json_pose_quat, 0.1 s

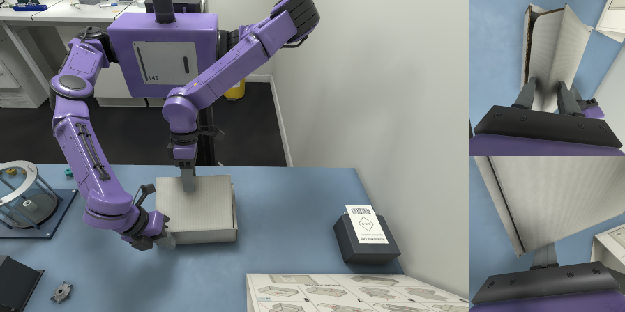R 633 53 55, -2 42 -91, -5 90 42, 0. L 497 99 141, 36 2 -93, 93 5 36, 43. Base. Camera 876 211 655, -68 2 -73, 1 100 2
{"right": {"position": [0.633, 0.053, 0.055], "rotation": [0.006, 0.029, -0.976, -0.216], "gripper": 0.000}, "left": {"position": [0.497, 0.099, 0.141], "rotation": [0.125, 0.676, 0.715, 0.131], "gripper": 0.043}, "base": [0.000, 0.000, 0.000]}

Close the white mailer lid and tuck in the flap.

{"left": {"position": [0.491, 0.099, 0.126], "rotation": [0.114, 0.678, 0.717, 0.118], "gripper": 0.052}}
